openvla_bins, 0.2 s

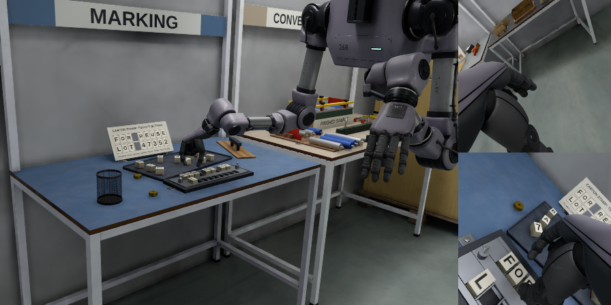R -132 36 1500, -5 97 26, -91 -15 39, 21, tips 15 22 124, 23 71 125, 5 44 73, -11 40 65, -27 37 59. L 310 31 875, -5 97 26, 53 -19 83, 96, tips 15 12 123, 26 -105 124, 5 -106 125, -16 -106 122, -40 -102 103. Base. Camera 501, 5 -96 -26

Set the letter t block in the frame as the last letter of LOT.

122 117 157 133 57 109 56 128 128 128 128 128 128 128 128 128 128 128 128 128 128 128 128 128 128 128 128 128 255 128 128 128 128 128 128 128 128 128 128 128 128 128 128 128 128 128 128
